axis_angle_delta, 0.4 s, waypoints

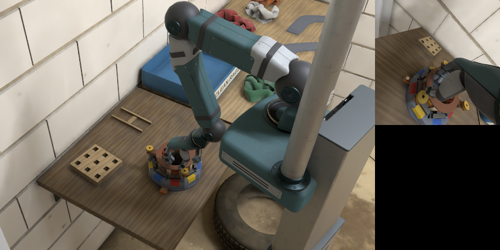R 374 89 106, 1 1 -100, 98 22 1, 28, tips 26 29 123, 24 72 125, 7 72 125. Base. Camera -300 812 1214, 48 -55 -68, -72 -70 5

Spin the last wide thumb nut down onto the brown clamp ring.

position: -4.3 0.6 -0.4; rotation: -0.17 0.15 0.97 3.3; gripper: 6.1; thumb: -1.0 -3.4 0.1; index: 0.0 0.0 0.0; middle: 0.0 0.0 0.0
base: 0.0 0.0 0.0
